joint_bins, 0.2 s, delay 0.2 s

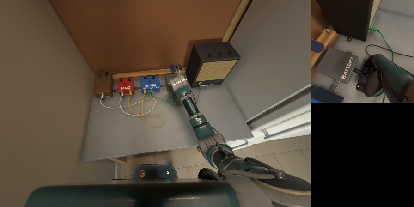R joints 22 14 -23 89 2 -88 118, 599 -136 26, 39 43 -81, 10 -90 -43, 8, tips 18 30 107, 18 64 108, 6 44 74, -9 40 64, -21 39 57. Torso joints 724. Base. Head -1 59. Camera 122 -4 669, 51 -1 -86, -2 -100 0

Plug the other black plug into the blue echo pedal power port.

128 128 128 128 128 128 128 21 128 128 127 128 128 128 128 128 128 128 128 128 128 128 128 128 128 128 128 128 128
